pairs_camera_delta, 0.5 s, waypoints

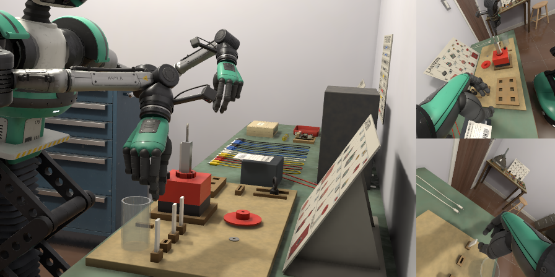R -92 97 980, 5 99 16, -21 17 -96, 9, tips 15 30 124, 15 64 125, 7 43 75, -10 40 66, -22 39 60. L 27 -93 1545, -21 97 14, -23 -19 96, 32, tips 15 -23 124, 23 -70 126, 6 -71 126, -10 -40 66, -22 -40 60. Base. Camera 438, 4 -98 -19

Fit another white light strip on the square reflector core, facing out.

R: position x=-3 y=+54 z=+6 rotation rx=+0.1 ry=+3.0 rz=-0.3 thumb thumb_x=+0 thumb_y=+0 thumb_z=+0 index index_x=+0 index_y=+0 index_z=+0 middle middle_x=+0 middle_y=+0 middle_z=+0 ring ring_x=+0 ring_y=+0 ring_z=+0 little little_x=+0 little_y=+0 little_z=+0 | L: position x=+0 y=+0 z=+0 thumb thumb_x=+0 thumb_y=+0 thumb_z=+0 ring ring_x=+0 ring_y=+0 ring_z=-1 little little_x=+0 little_y=+0 little_z=+0 | base forward=+0 left=+0 turn_left=+0.0
